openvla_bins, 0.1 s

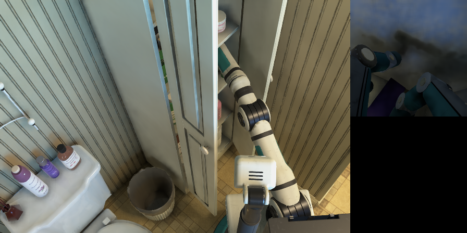R -11 -366 1708, -64 -15 75, 76 -28 59, 61, tips 0 -28 147, -20 7 93, 17 23 147, -35 48 147, -56 -18 147. Camera 2146, -10 -51 -85

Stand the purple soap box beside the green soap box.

128 129 131 128 133 125 99 128 128 128 128 128 128 128 128 128 128 128 128 128 128 128
